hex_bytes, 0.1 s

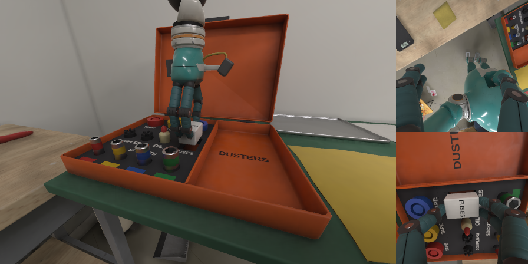R -16 102 282, 0 100 0, -31 1 -95, 55, tips 0 -36 145, 12 36 147, -12 36 147. L -294 -280 -119, 0 100 0, 73 0 68, 126, tips 0 75 145, 12 -74 147, -12 -74 147. Base. Head -43 23. Camera 1073, 0 39 92, 100 0 0

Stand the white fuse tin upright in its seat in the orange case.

7F7806819800800800AE9800800800800800800800800800800800800800800800000800800800800800800800800800800800800800800
